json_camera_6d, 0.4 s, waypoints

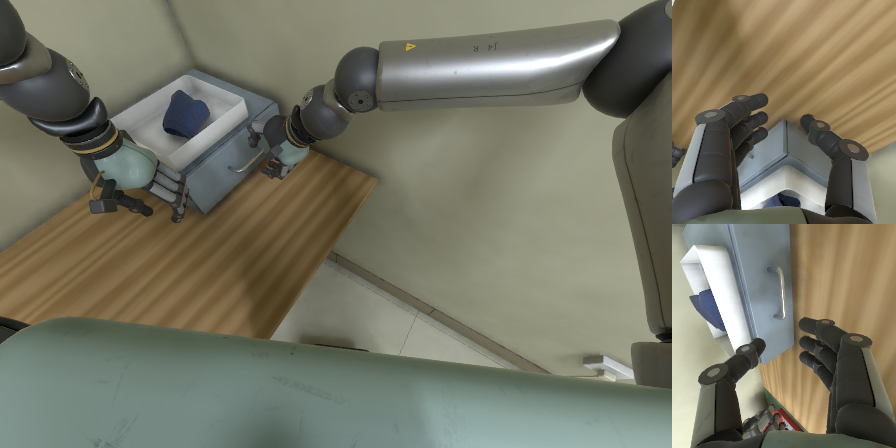R -158 -155 582, -61 6 79, 60 69 41, 40, tips 0 -31 146, 23 25 147, 0 26 147, -23 26 147. L -325 -30 487, 0 53 85, -99 12 -8, 37, tips 0 28 145, 23 -27 147, 0 -27 147, -23 -27 147. Base. Camera 585, 0 -53 -85
{"right": {"position": [-0.158, -0.155, 0.582], "rotation": [0.522, -0.722, 0.454, 0.596, 0.690, 0.412], "gripper": 0.040, "thumb": [0.000, -0.031, 0.146], "index": [0.023, 0.025, 0.147], "middle": [0.000, 0.026, 0.147], "ring": [-0.023, 0.026, 0.147]}, "left": {"position": [-0.325, -0.030, 0.487], "rotation": [0.141, 0.838, -0.526, -0.990, 0.118, -0.076], "gripper": 0.037, "thumb": [0.000, 0.028, 0.145], "index": [0.023, -0.027, 0.147], "middle": [0.000, -0.027, 0.147], "ring": [-0.023, -0.027, 0.147]}, "base": [0.000, 0.000, 0.000]}

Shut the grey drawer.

{"right": {"position": [-0.141, -0.147, 0.552], "rotation": [0.522, -0.722, 0.455, 0.597, 0.690, 0.410], "gripper": 0.036, "thumb": [0.000, -0.028, 0.146], "index": [0.023, 0.026, 0.146], "middle": [0.000, 0.026, 0.146], "ring": [-0.023, 0.026, 0.147]}, "left": {"position": [-0.325, -0.031, 0.487], "rotation": [0.141, 0.839, -0.526, -0.990, 0.118, -0.077], "gripper": 0.037, "thumb": [0.000, 0.029, 0.145], "index": [0.023, -0.027, 0.147], "middle": [0.000, -0.027, 0.147], "ring": [-0.023, -0.027, 0.147]}, "base": [0.000, 0.000, 0.000]}
